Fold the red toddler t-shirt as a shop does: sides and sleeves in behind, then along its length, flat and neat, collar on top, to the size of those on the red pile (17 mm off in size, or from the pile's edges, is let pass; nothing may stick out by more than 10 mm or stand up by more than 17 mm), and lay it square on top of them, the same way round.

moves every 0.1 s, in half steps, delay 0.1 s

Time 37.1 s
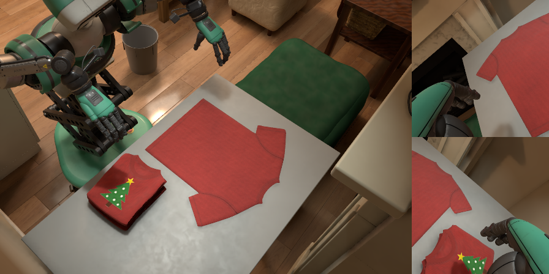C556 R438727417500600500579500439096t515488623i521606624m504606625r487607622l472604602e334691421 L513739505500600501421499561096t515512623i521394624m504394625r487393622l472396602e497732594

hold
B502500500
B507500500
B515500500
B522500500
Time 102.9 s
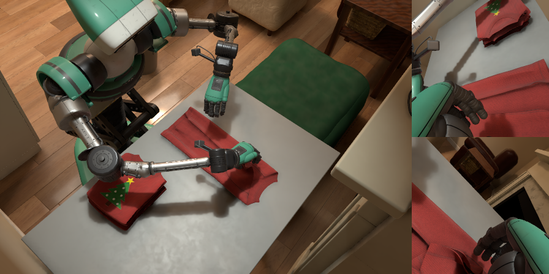C556 R546783418526597504563480575026t515526624i521567625m504568625r487568621l472570609e438745392 L520762464504600506528493596025t515473624i521434625m504433625r487433621l472430609e531746560

R511510511 L569490507498484500500
R511500513 L567492507498486500500
R511498513 L567492507498486500500
R511498513 L565492505496486500500
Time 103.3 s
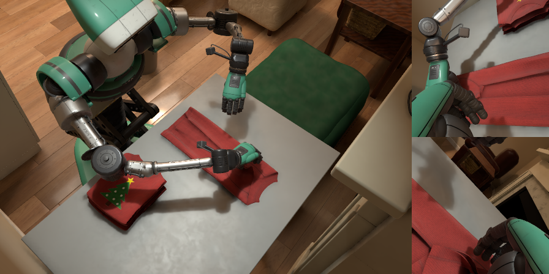C556 R549785421526597504563480575026t515526624i521567625m504568625r487568621l472570609e440745394 L536760465503600505517495598025t515473624i521434625m504433625r487433621l472430609e531746561

R511498513 L565492505496486500500
R511498513 L563494505498486500500
R513500513 L561496504498486500500
R513500513 L557496502498488502500
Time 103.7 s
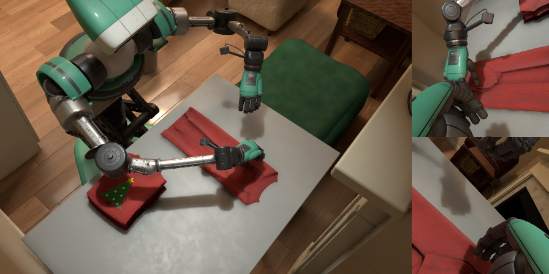C556 R551785423526597504563480575026t515526624i521567625m504568625r487568621l472570609e443745397 L548759466502600503508497600025t515473624i521434625m504433625r487433621l472430609e531745561

R511500513 L555496502498488500500
R511498511 L553496502498488500500
R511498509 L551498503498488500500
R511498511 L549498503498490500500
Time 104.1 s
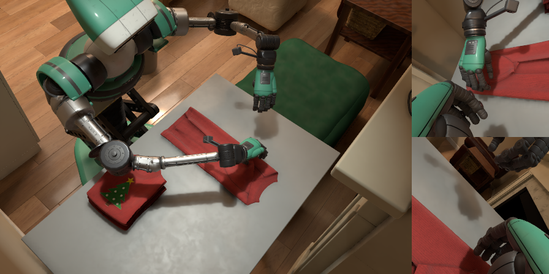C556 R554785425526597504563480575026t515526624i521567625m504568625r487568621l472570609e445745399 L559758466500600502500498600025t515473624i521434625m504433625r487433621l472430609e531745559

R511500511 L549498503498490500500
R511500509e509494509 L547498503498490500500e505492489
R509500509e509494507 L542498501498492500500e503490492
Re507496505 L526500501
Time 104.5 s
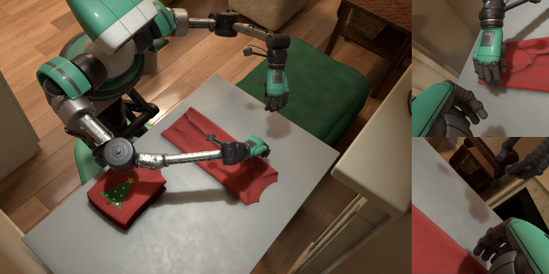C556 R556785428526597504563480575026t515526624i521567625m504568625r487568621l472570609e448744401 L569758467499600500493500600025t515473624i521434625m504433625r487433621l472430609e532744557

L510498501
R500500500 L500500500
hold
L500500500500498500500
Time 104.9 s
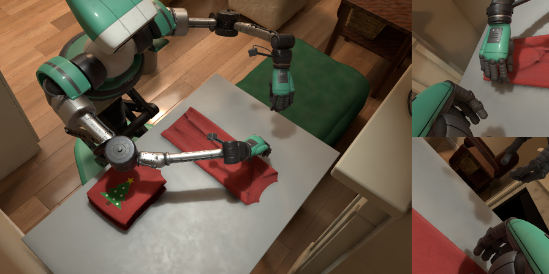C556 R557785428526597504563480575026t515526624i521567625m504568625r487568621l472570609e448744401 L571758467500600500492500600025t515473624i521434625m504433625r487433621l472430609e532744556

hold
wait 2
R500502500
R500506498
R502510498
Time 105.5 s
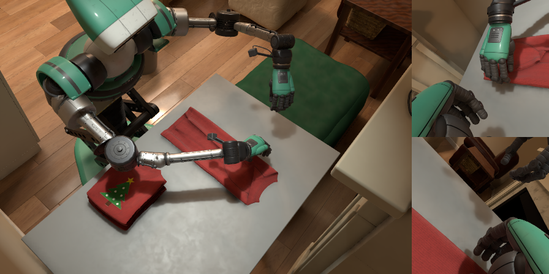C556 R557786428526597504563480575026t515526624i521567625m504568625r487568621l472570609e448744401 L571758467500600500491500600025t515473624i521434625m504433625r487433621l472430609e532743556

R502510498
R502508500
R502508500
R502508500
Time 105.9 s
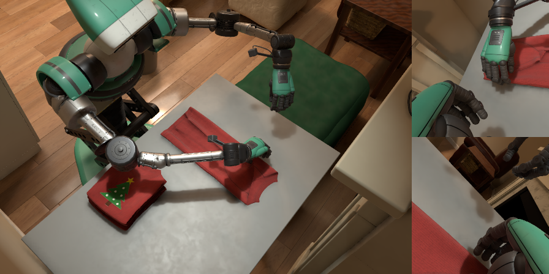C556 R557788428526597504563480575026t515526624i521567625m504568625r487568621l472570609e449745402 L571758467500600500491500600025t515473624i521434625m504433625r487433621l472430609e532743556

R500510500
R500500500t500500501
R498498500
R500500500t500499501
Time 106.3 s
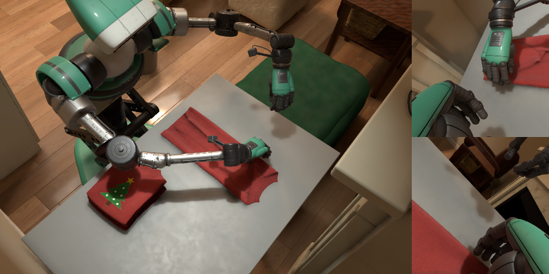C556 R557788428526597504563480575026t515527624i521567625m504568625r487568621l472570609e449745402 L571758467500600500491500600025t515473624i521434625m504433625r487433621l472430609e532744556

hold
hold
hold
R498478500t500497500i500502500m500501500r500501500l500501500 L503500490500498500500t500502500i500498500m500498500r500498500l500498500
R498456500t500496500 L506500481498496502500
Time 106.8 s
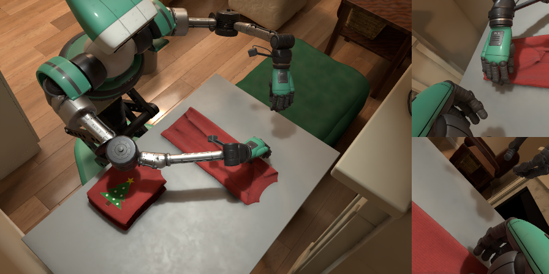C556 R557788428526597504563480575026t515527625i521567625m504568625r487568621l472570609e448745402 L571758467500600500491500600025t515473624i521434625m504433625r487433621l472430609e532744556

R500446500i500501500 L507502475498494502500
R500456500502500500500t500499500 L507502475498492502500
R500468498504508502500t500501500 L507502475498492502500
R498478496506514501500 L507502473496494502500
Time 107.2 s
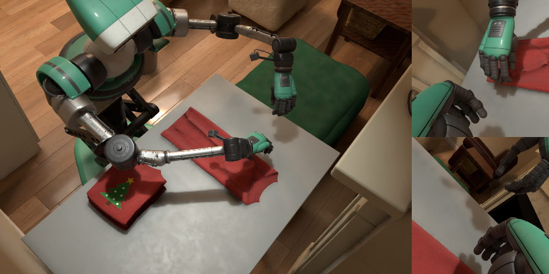C556 R557778428526597505564479574030t515523625i521569625m504569625r487569621l472571609e448741401 L573759462498600499486501599029t515475624i521432625m504431625r487431621l472429609e533744551

R495484492506520503500 L507504473496494502500
R495486487506520503500 L507504473498492502500
R494484483506522503500 L507504471498492502500
R491484477506522503500e480482480 L507506469498492502500
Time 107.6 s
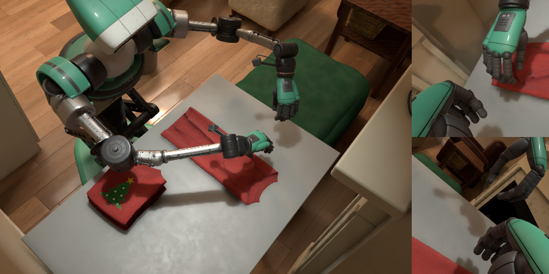C556 R556775426524597506574478564029t515524625i521569625m504569625r487569621l472571609e445740398 L574759456496600497481502598029t515475624i521432625m504431625r487431621l472429609e534744547

R491484471506524503500 L507508469496492502500
R488488467509524505500 L505506469496490502500
R486490463509526505500 L505508467496490502500
R486490459509526505500 L504508465496490502500
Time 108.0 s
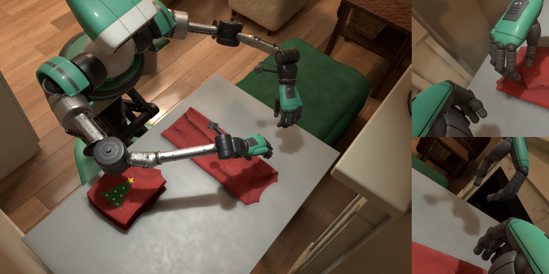C556 R554772420523597507584477549029t515525625i521569625m504569625r487569621l472571609e441737393 L576761449494600495475504597029t515475624i521432625m504431625r487431621l472429609e534745542

R485488455509528505500 L502510466496490502500
R485490455509528505500 L503510468498490502500
R485492455509528505500 L500510466498490502500
R485494457509528505500 L500510466498488502500
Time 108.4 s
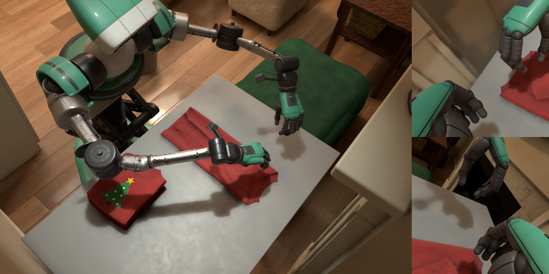C556 R551770411521597508593478530029t515525625i521569625m504569625r487569621l472571609e436735390 L576763442493599493468505595029t515475624i521432625m504431625r487431621l472429609e534745537

R488496459509528505500e480484486 L498514466498488504500
R490496463509528505500 L498514466498488504500
R492498467509528505500 L498516466498488502500
R493498471507528505500 L498514466498490502500
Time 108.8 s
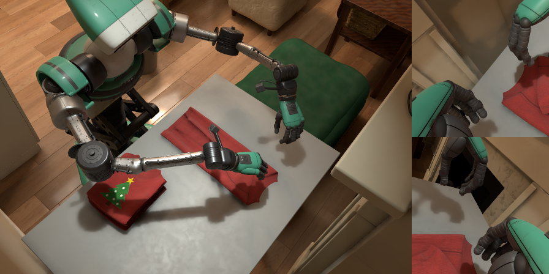C556 R549770403519598511597480510029t515525625i521569625m504569625r487569621l472571609e432732387 L576766435491599491460505592029t515475624i521432625m504431625r487431621l472429609e534746531

R493500477507528505500 L497518468498490502500
R496504480507526505500 L495516468498490504500
R498510480507526505500 L495518470498488504500
R498512480507526505500 L495518470498490502500
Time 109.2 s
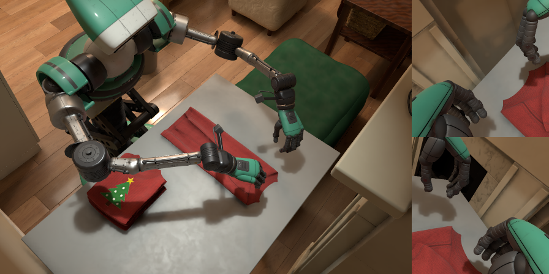C556 R548770398518598512598483490029t515525625i521569625m504569625r487569621l472571609e431731387 L576769428489599489454505588029t515475624i521432625m504431625r487431621l472429609e533747526

R496514480505524508500 L495520472498490502500
R496514482505522506500 L495518472498490502500
R499514486505522506500e504492504 L495518474498490502500
R499518486505522506500e504492504 L493516475498492502500
